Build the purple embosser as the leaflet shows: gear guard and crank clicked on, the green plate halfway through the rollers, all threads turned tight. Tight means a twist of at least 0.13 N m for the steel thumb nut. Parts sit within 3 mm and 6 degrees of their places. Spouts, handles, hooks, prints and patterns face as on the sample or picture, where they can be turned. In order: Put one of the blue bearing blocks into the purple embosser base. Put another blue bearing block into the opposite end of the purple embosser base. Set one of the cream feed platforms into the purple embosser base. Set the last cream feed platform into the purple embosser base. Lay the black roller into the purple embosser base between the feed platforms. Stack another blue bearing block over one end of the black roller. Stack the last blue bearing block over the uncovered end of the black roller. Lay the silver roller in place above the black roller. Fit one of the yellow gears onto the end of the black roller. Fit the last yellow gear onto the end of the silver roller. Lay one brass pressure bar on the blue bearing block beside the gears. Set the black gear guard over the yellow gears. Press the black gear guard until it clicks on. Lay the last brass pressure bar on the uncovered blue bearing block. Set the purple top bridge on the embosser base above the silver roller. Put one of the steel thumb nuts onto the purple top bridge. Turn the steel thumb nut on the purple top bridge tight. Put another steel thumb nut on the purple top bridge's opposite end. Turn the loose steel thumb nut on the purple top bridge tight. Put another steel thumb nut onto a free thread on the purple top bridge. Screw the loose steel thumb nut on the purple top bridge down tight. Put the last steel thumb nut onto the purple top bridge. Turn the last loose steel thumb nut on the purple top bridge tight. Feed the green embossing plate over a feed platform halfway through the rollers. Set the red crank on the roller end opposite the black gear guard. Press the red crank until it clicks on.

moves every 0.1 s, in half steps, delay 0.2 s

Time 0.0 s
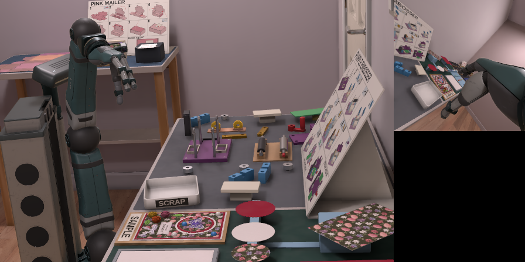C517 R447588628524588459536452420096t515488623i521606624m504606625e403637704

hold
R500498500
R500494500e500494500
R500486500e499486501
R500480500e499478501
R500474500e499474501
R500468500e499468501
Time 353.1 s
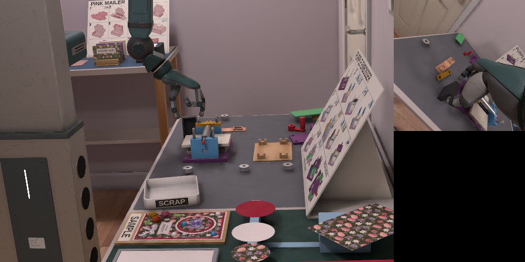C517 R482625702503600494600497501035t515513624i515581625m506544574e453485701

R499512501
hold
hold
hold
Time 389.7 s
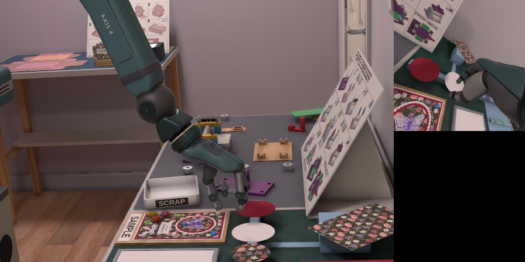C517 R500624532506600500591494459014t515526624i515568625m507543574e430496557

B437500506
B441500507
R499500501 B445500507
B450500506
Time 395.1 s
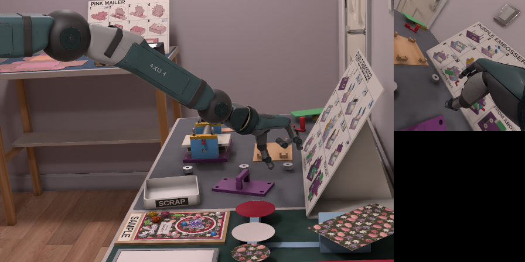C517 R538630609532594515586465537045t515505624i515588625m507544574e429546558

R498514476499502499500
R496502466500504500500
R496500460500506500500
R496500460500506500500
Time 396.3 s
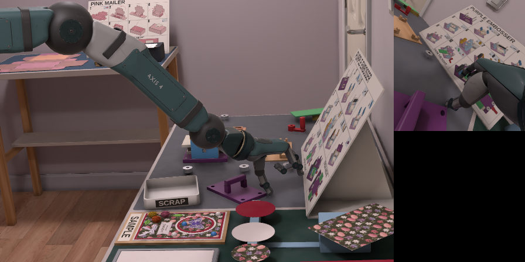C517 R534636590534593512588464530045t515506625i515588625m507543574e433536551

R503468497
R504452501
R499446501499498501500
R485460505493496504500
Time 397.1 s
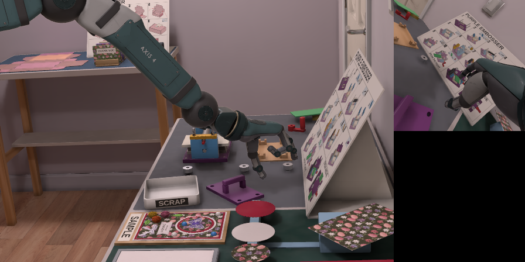C517 R530625588531595508589468534045t515505625i515588625m507543574e432520551

R440504520473476513500
R444504518476476513500
R448504517478478512500
R461502512483482509500
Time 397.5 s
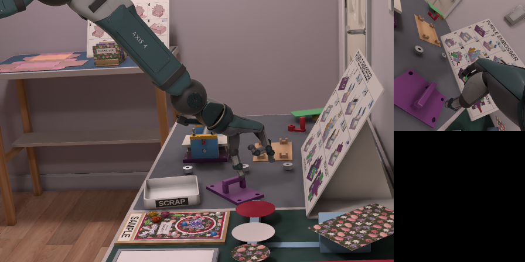C517 R516626591521597492583486555045t515505625i515588625m507543574e428512555

R473502508490488507500
R487500505496496504500
hold
R500500500500500500500
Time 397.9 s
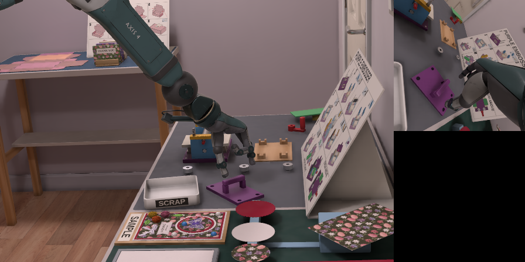C517 R509626593517597484577497564045t515505625i515588625m507543574e427509556

R500500500
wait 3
R500500503501504501500
R499502504504508504500
R496504504510512507500
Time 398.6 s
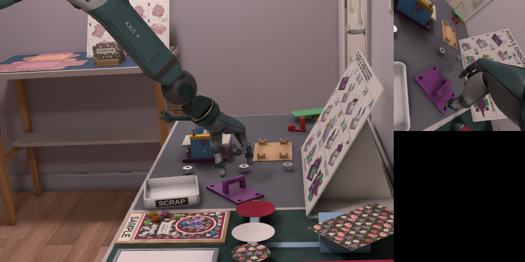C517 R508626593516597484577498564045t515505625i515588625m507543574e426509556

R494506506512516508500
R494510506512516508500
R494512506510514507500
R497522503
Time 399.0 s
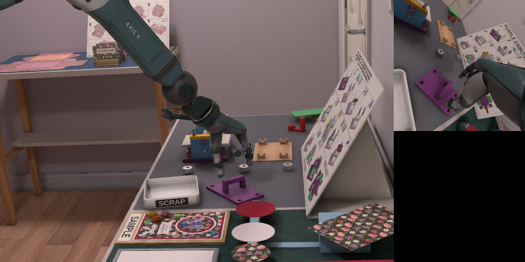C517 R507627594510599490583498556045t515505625i515588625m507543574e427510557

R499534501501502501500
R500534500
R500528500
R500514500
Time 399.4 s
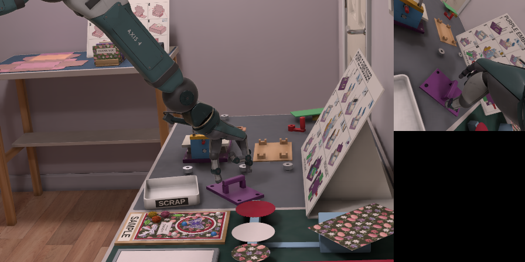C517 R507632595507599493585498552045t515505625i515588625m507543574e427513557

hold
R500500500
hold
hold
hold
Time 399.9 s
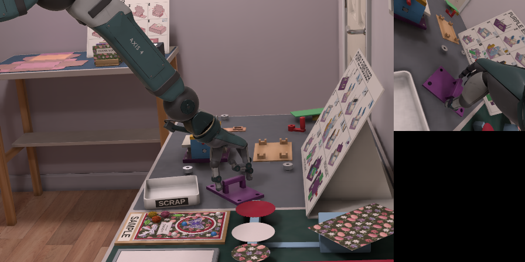C517 R507636595507599493585498552045t515505625i515588625m507543574e428517558

Rt500505500i500495500
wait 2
Rt500504500i500495500
Ri500495500
Rt500503500i500495500
Rt500499500i500499500
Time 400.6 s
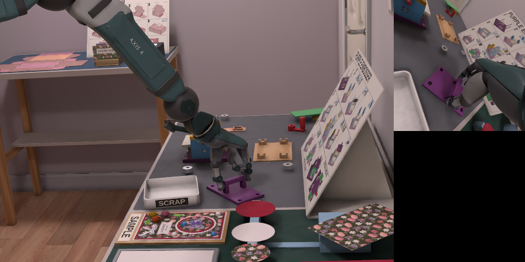C517 R507636595507599493585498552038t515510625i515583625m507544574e428517558

Rt500508499i501492499m500500499
Rt501516498i502484498m500500497
Rt501522497i502479497
Rm500500497
Rt501523497i502478496m500500497
Rm500500497
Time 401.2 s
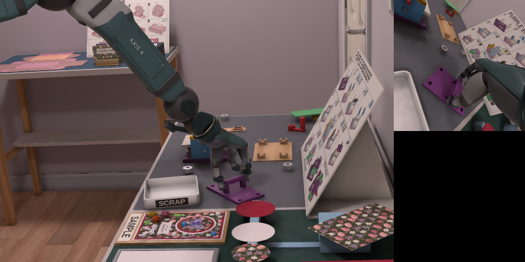C517 R507636595507599493585498552033t515512624i515579625m507544571e428517558

Rm500500497
Rt502523496m500500497
R500492500
R500476500m500500497
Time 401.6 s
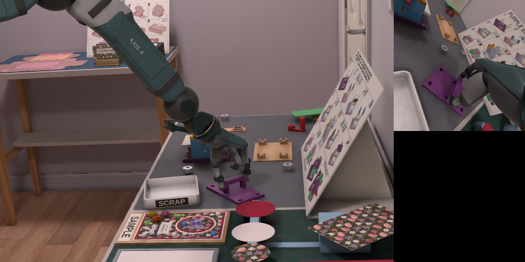C517 R507636595507599493585498552033t515513625i515579625m507544568e428517558

R500456500
R499436499
R494436492500502500500m500501498
R491454480500504500500
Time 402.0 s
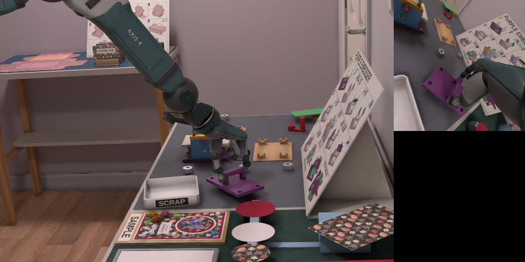C517 R507629595507599493585498552033t515513625i515579625m507544564e427512557

R483474459500506500500
R474486434500508500500
R464492416499512501500
R459494406499514501500
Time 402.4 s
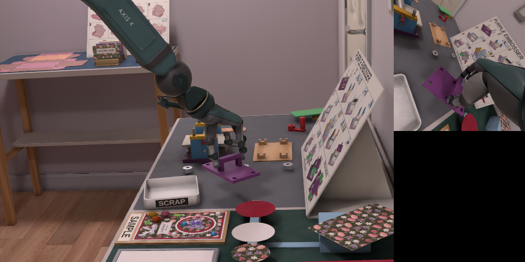C517 R503620587507599493587497548034t515513624i515579625m507545563e424500552

R459494403500514500500
R461494402500514500500
R459492401499516501500
R459492401499516501500
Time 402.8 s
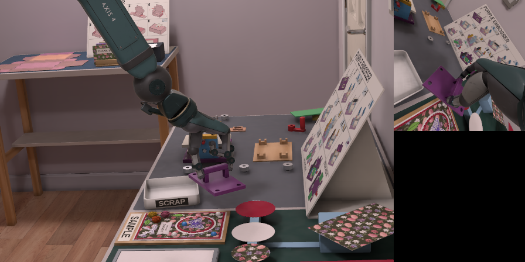C517 R495619569507599492592497540034t515513624i515579625m507545563e423493546

R462492401499518501500
R461490399499518501500
R459486401499518501500
R459482401500520500500
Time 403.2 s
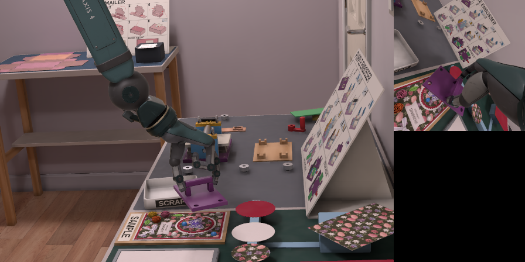C517 R486617548505600492596498528034t515513625i515579625m507545563e421486536

R462480401500520500500
R462480401499520501500
R462480403499522501500
R462480409500522500500
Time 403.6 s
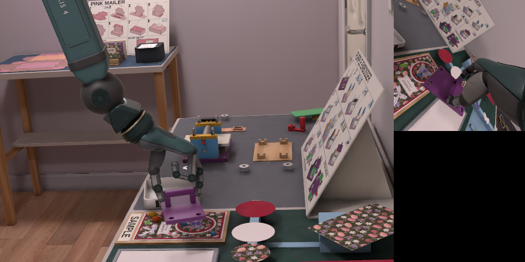C517 R477613528504599491599498514034t515513624i515579625m507545563e417479526

R468482423499518501500
R477488445499512501500
R489494468
R497498486
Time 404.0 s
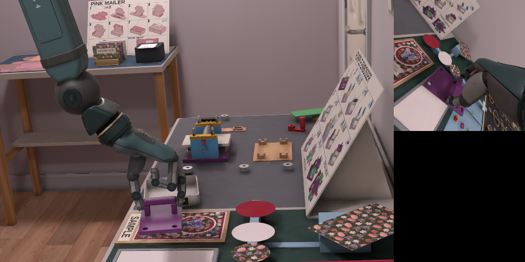C517 R470609511502600490600498499033t515513624i515579625m507545563e412474516

R500500494500502500500
hold
hold
B501500500
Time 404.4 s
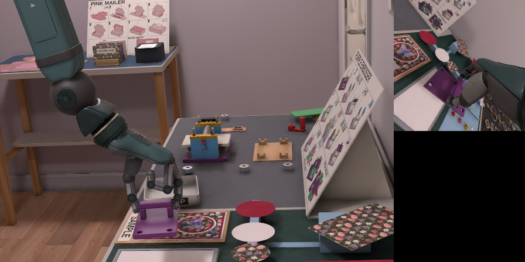C517 R469609508502600490600498497033t515513624i515579625m507545563e411473514

B506500500
B513500499
B520500498
B526500497
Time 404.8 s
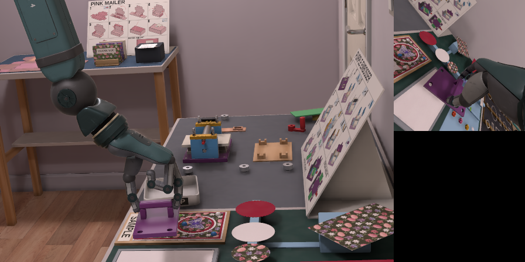C517 R469609509502600490600498497033t515513624i515579625m507545563e411473515

B532500497
B538500496
B544500496
B550500495
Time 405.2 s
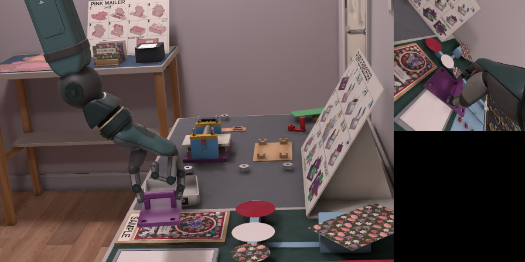C517 R470609520502600490600498496033t515513624i515579625m507545563e412473526

B554500495
B558500494
B562500494
B566499494
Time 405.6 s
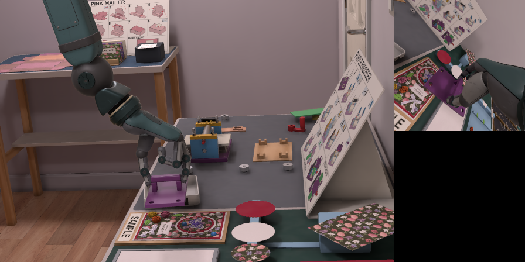C517 R473609544502600490600498495033t515513624i515579625m507545563e415473552

B568499494
B570500495
B572500495
B573499493
